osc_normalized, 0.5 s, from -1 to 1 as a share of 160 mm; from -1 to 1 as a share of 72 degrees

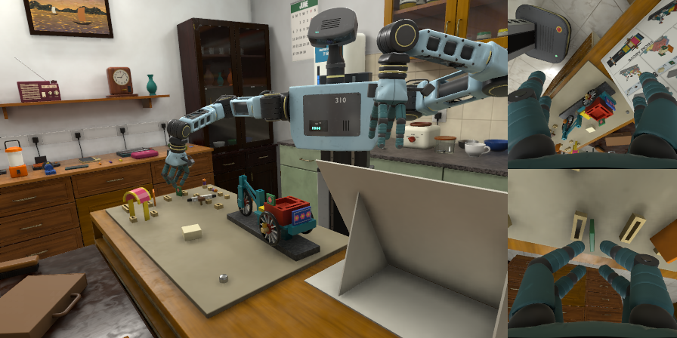R 271 -589 69, -4 -25 -97, 99 -15 0, 18, tips 18 -17 131, 19 17 131, -19 17 131, -19 -17 131. L 415 207 281, 3 -8 -100, 95 30 0, 112, tips 19 66 131, 19 -66 131, -19 -66 131, -19 66 131. Base. Camera 1230 300 404, -85 -47 -23, -47 88 -6

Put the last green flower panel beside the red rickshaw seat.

[-0.004, -0.008, -0.054, 0.001, 0.002, 0.000, 0.68, 0.000, 0.000, 0.000, 0.000, 0.000, 0.000, 0.000, 0.000, 0.000, 0.000, 0.000, 0.000, 0.000, 0.000, 0.000, 0.000, 0.000, 0.000, -1.00, 0.000, 0.000, 0.000, 0.000, 0.000, 0.000, 0.000, 0.000, 0.000, 0.000, 0.000, 0.000, 0.000, 0.000, 0.000]
